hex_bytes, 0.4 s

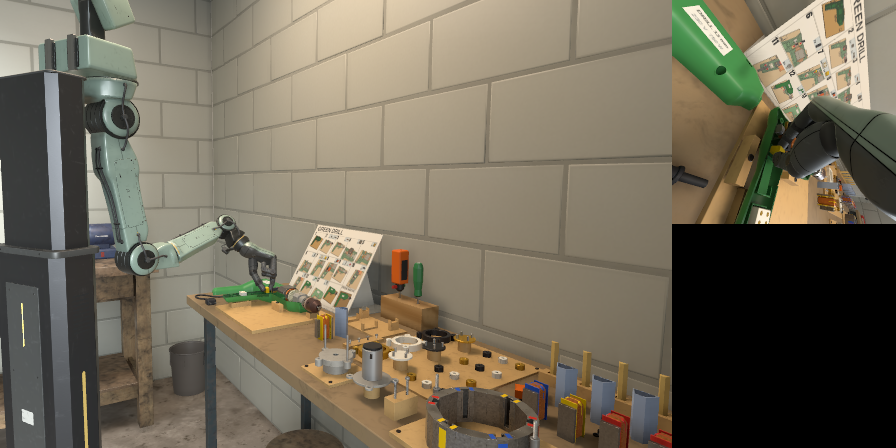R -243 368 1614, 21 89 -41, 92 -4 40, 0, tips 21 43 148, 22 69 150, 8 54 76, -13 51 68. Base. Camera 431, 0 9 100, 100 -1 0

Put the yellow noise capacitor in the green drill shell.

81780B8058057EB7FCFFA800800800800800800800800800800800800800800800
